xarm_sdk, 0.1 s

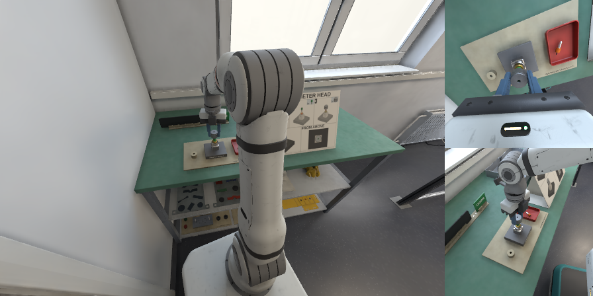R 541 -40 128, -1 0 -100, -41 -91 1, 33. Camera 1 121 560, 68 -26 -68, -35 -94 0
arm.set_servo_cartesian([540.7, -40.5, 127.9, 179.6, 0.4, -24.1])
arm.set_gripper_position(258)

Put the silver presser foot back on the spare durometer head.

arm.set_servo_cartesian([541.7, -40.8, 115.6, 179.6, 0.3, -24.1])
arm.set_gripper_position(0)
